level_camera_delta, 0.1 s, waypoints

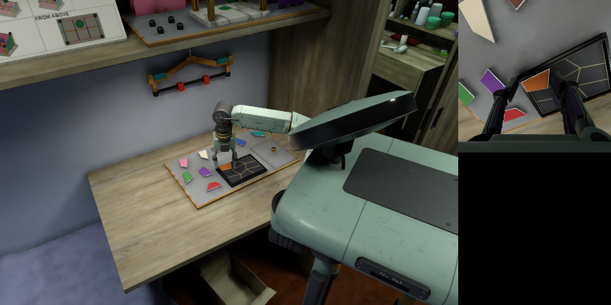R -36 895 1018, 0 100 0, 100 0 8, 60. Base. Camera 943, -1 63 77, 100 2 0

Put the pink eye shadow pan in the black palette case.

R497484501500499501500 B500500500
